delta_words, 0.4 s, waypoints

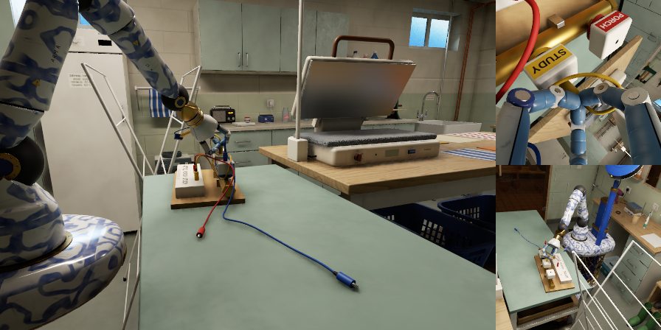R -95 155 961, 41 64 65, 33 -77 55, 1, tips 0 -6 130, 8 4 134, -8 4 134. Base. Camera 298, 0 23 97, 100 1 0

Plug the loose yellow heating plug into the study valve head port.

R right 1 down 9 away 1 tipaway 0 close 1t500504497i487493491m512493491 B500500500
